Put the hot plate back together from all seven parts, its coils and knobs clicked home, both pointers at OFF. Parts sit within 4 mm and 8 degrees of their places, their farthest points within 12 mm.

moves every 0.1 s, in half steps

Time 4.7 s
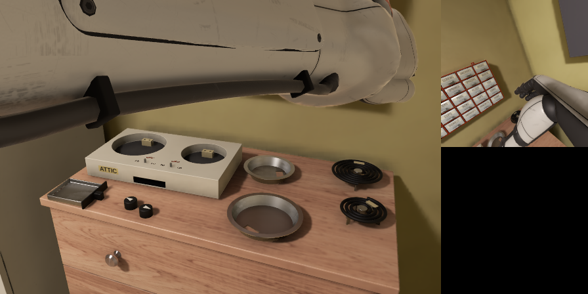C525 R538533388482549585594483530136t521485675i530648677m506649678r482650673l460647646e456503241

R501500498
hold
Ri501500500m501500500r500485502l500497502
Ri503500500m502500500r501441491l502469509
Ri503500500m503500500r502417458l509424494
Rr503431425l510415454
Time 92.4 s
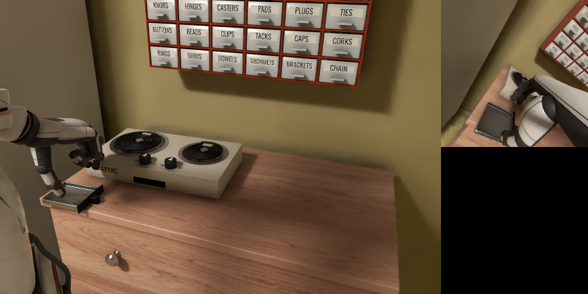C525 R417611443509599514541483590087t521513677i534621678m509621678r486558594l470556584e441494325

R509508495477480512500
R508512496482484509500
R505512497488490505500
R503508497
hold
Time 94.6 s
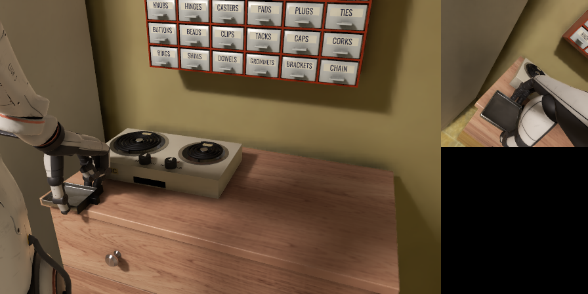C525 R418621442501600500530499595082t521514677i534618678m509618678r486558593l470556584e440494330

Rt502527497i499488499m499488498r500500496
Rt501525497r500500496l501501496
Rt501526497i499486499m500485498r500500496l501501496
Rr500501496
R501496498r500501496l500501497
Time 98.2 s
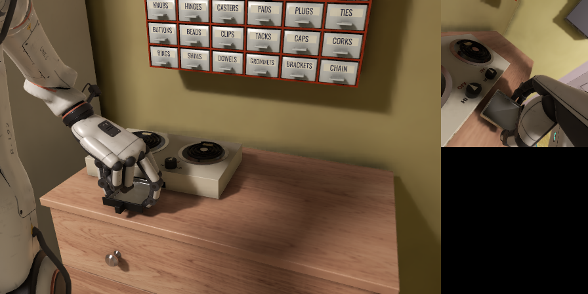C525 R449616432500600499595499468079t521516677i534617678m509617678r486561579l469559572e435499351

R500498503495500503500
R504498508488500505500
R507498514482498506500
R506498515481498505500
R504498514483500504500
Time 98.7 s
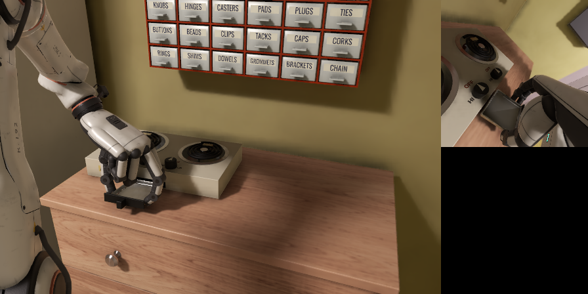C525 R449616435496599485595499469079t521516677i534617678m509617678r486561579l469559572e435502358

R504498511490500502500
R506496508
R505494507
R503492505
R502492504
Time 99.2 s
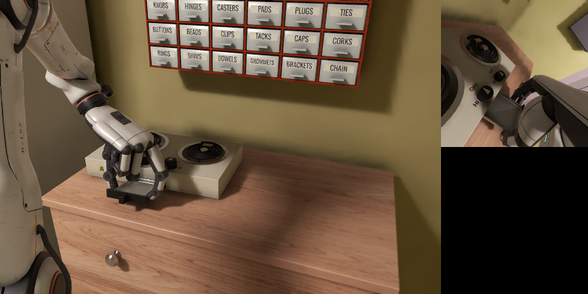C525 R450615437495598482595499469079t521516677i534617678m509617678r486561579l469559572e435503362

R503496503504500501500
R503502503508500499500
R503504503510500498500
R500504503508500496500
R502502501507500498500
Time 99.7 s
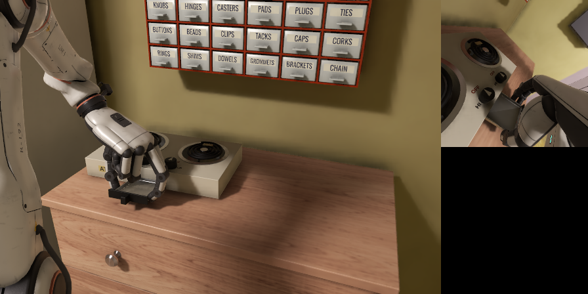C525 R451617439497599488595499469079t521516677i534617678m509617678r486561579l469559572e435503361

hold
hold
R501496498500500500500
hold
R500498497
hold
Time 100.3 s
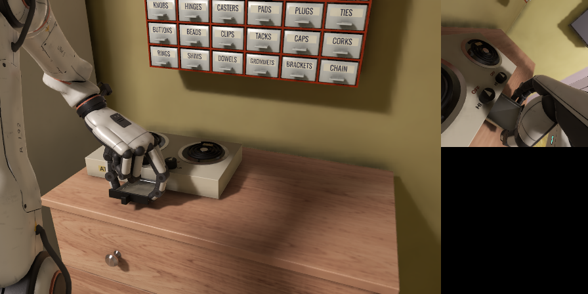C525 R451617439497599489595499469079t521516677i534617678m509617678r486561579l469559572e435503361

hold
R502500504506500500500
R505504509510500498500
R509506518511500496500
R511506525511500496500t502527497i500487499m499486497
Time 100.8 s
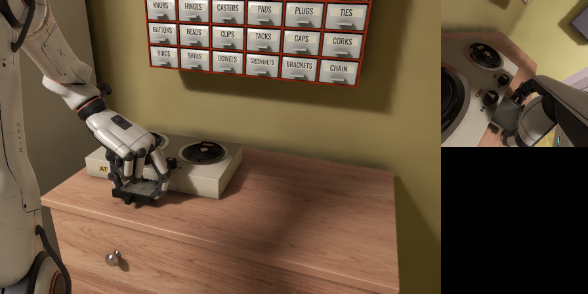C525 R452618442499600494595499469079t521516677i534617678m509617678r486561579l469559572e435503361

R509504526510500498500
R509502523507500498500
R507502514
R502500504
hold
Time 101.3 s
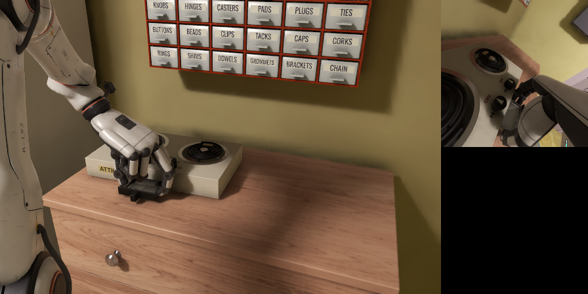C525 R454619447500600498595499469079t522516677i534617678m509616678r486561579l469559572e435504364

hold
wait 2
Rt501514499i499494500m499493499
Rt501500500i500499500m500499500
Rt500499500i500501500m500501500
Rt500499500i500502500m500502500
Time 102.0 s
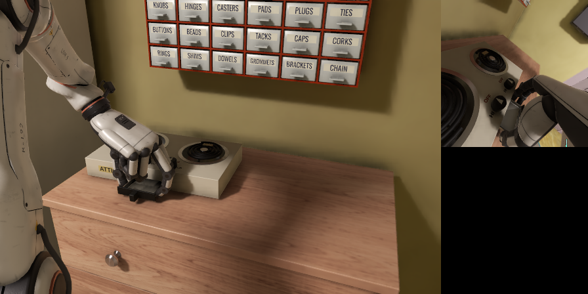C525 R454619447500600499595499469083t522513677i534617678m509617678r486561579l469559572e435504363

Rt499499500i500502500m500502500
Rt500498500i500503500m500503500
R503488497
R503470497t500499500i500501500m500501500r500499502l501498503
R508462478r500499505l500499505
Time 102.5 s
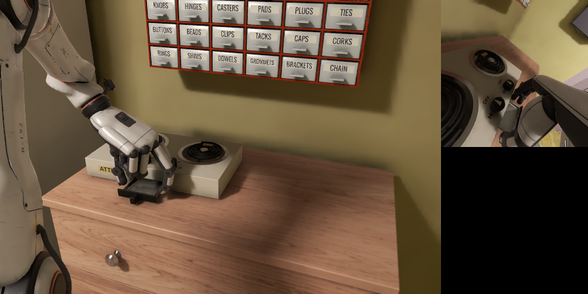C525 R454616447500600499595499469088t522512677i534621678m509621678r486560580l469559573e435503362

R517470446r501496507l501497508
R525484417t500501500r500498508
R530494402i499500500r500500505l500500504
R526514413r499501505l500500502
R515540445r500500503l501500502
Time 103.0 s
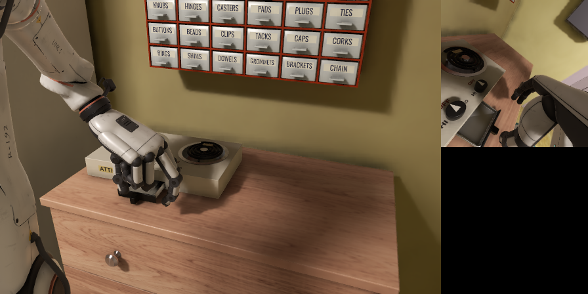C525 R460613428500600500595500469087t522512677i534621678m509621678r486558590l469557581e439496344

R509546486r500500503l501499503
R512530523r500499502
R516510543
R517500545
R516498543
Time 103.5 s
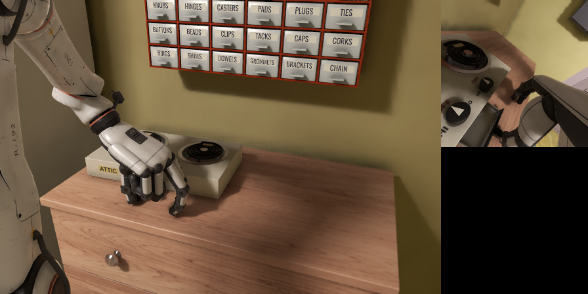C525 R463620431500600498595499469087t522512677i533621678m509621678r486557594l469556584e439499352

R516498543
R512498536
R508498525
R506498515
R505498512
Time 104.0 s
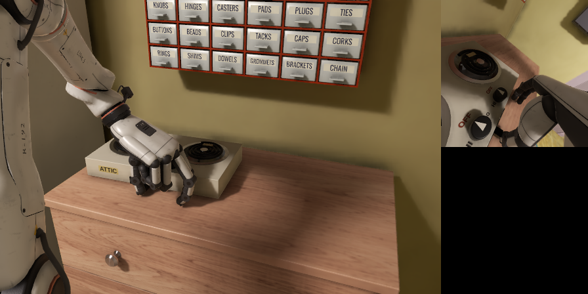C525 R466620441500600498595499469087t522512677i533621678m509621678r486557594l469556584e439502359

R505498509
hold
hold
hold
R495486481
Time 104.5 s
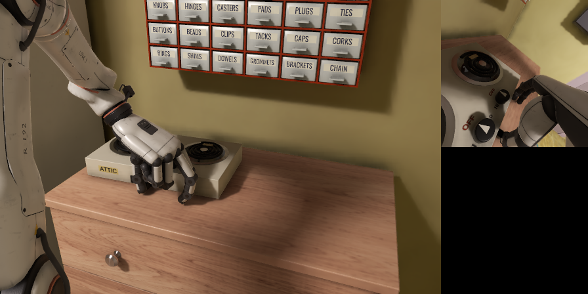C525 R466620443500600499595499469087t520512677i533621678m509621678r486557594l469556584e439502360

R490470463
R484444447
R484426442
R484418442
R483422446
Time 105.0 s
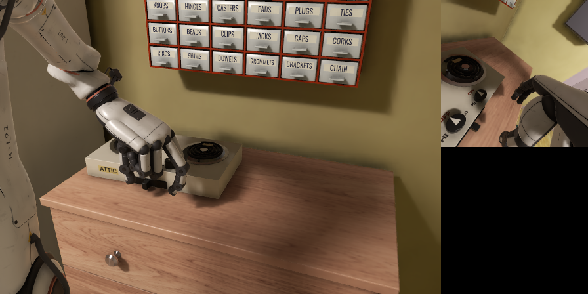C525 R462605430500600500595500469087t522512677i533621678m509621678r486557594l469556584e440496342

R486438457
R490456471
R497478485
hold
hold
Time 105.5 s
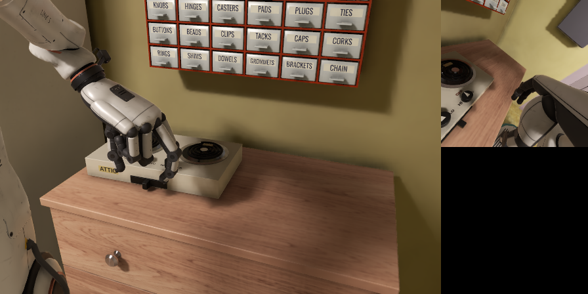C525 R460595424500600499595500469087t522512677i533621678m509621678r486557594l469556584e441494333

hold
hold
hold
hold
hold
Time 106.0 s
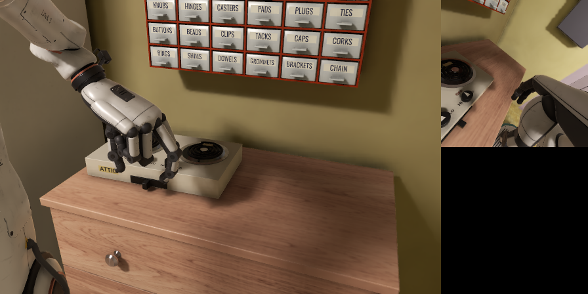C525 R460595424500600499595499469087t522512677i533621678m509621678r486557594l469556584e441494333

hold
hold
hold
hold
hold
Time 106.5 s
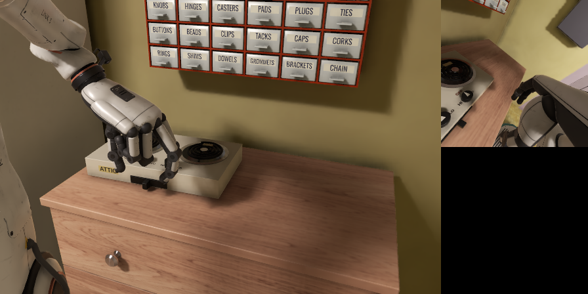C525 R460595424500600499595499469087t522512677i533621678m509621678r486557594l469556584e441494333

done
